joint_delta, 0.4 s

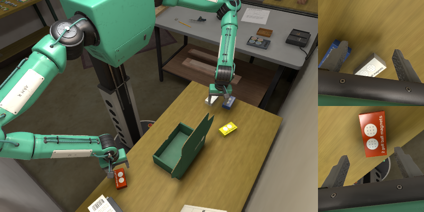R joints 57 76 -112 121 47 -52 95, 309 -393 948, 0 -1 -100, -54 -84 1, 78. L joints 67 44 -105 102 65 -63 7, 495 217 961, 0 -1 -100, -86 -52 1, 78. Torso joints 907. Base. Camera 758 -548 1843, -45 48 -76, 79 61 -8

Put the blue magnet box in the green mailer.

R490513497501492514509500 L513573480448545554191500 B500500500
